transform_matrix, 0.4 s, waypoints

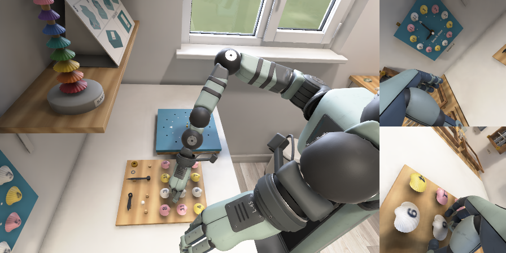R 531 -66 16, 0 -1 -100, 57 82 0, 29, tips 13 11 91, 13 68 91, 5 37 63, -8 34 55. L 527 194 334, 0 0 -100, -100 0 0, 81, tips 13 10 103, 18 -89 104, 3 -89 105, -11 -90 102. Base. Camera 615 303 672, -19 -72 -67, -98 19 7
right matrix: -0.822 0.570 0.001 0.531 0.570 0.822 -0.006 -0.066 -0.004 -0.004 -1.000 0.016; gripper: 0.029; thumb: 0.013 0.011 0.091; index: 0.013 0.068 0.091; middle: 0.005 0.037 0.063; ring: -0.008 0.034 0.055
left matrix: 0.000 -1.000 -0.002 0.527 -1.000 0.000 0.000 0.194 0.000 0.002 -1.000 0.334; gripper: 0.081; thumb: 0.013 0.010 0.103; index: 0.018 -0.089 0.104; middle: 0.003 -0.089 0.105; ring: -0.011 -0.090 0.102
base: 0.000 0.000 0.000

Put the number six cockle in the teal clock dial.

right matrix: -0.822 0.570 0.006 0.531 0.570 0.822 0.002 -0.067 -0.004 0.005 -1.000 0.017; gripper: 0.020; thumb: 0.014 0.017 0.091; index: 0.014 0.061 0.091; middle: 0.006 0.037 0.063; ring: -0.008 0.034 0.056
left matrix: 0.000 -1.000 -0.001 0.526 -1.000 0.000 0.000 0.194 0.000 0.001 -1.000 0.335
